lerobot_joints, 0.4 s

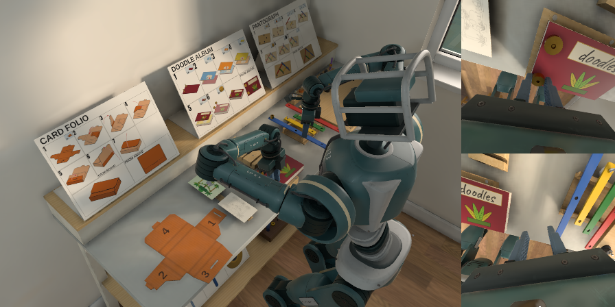R joints 120 59 -123 125 -81 76 30, 368 -240 136, 1 0 -100, 51 -86 0, 38. L joints 97 16 -108 108 -75 72 93, 324 6 74, -21 -2 -98, 10 -100 -1, 25. Torso joints 359. Base. Camera -209 847 1156, 48 -54 -69, -74 -67 1
{"right_j1.pos": 120.4, "right_j2.pos": 58.9, "right_j3.pos": -123.1, "right_j4.pos": 125.1, "right_j5.pos": -81.2, "right_j6.pos": 75.9, "right_j7.pos": 30.3, "right_grip.pos": 35, "left_j1.pos": 97.3, "left_j2.pos": 15.9, "left_j3.pos": -108.0, "left_j4.pos": 108.1, "left_j5.pos": -75.4, "left_j6.pos": 72.1, "left_j7.pos": 92.6, "left_grip.pos": 23, "t1.pos": 358.7, "forward.pos": 0.0, "left.pos": 0.0, "turn_left.pos": 0.0}

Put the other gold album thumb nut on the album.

{"right_j1.pos": 120.4, "right_j2.pos": 58.9, "right_j3.pos": -123.1, "right_j4.pos": 125.1, "right_j5.pos": -81.2, "right_j6.pos": 75.9, "right_j7.pos": 30.3, "right_grip.pos": 35, "left_j1.pos": 97.2, "left_j2.pos": 15.9, "left_j3.pos": -108.0, "left_j4.pos": 108.2, "left_j5.pos": -75.5, "left_j6.pos": 72.0, "left_j7.pos": 92.7, "left_grip.pos": 37, "t1.pos": 358.6, "forward.pos": 0.0, "left.pos": 0.0, "turn_left.pos": 0.0}
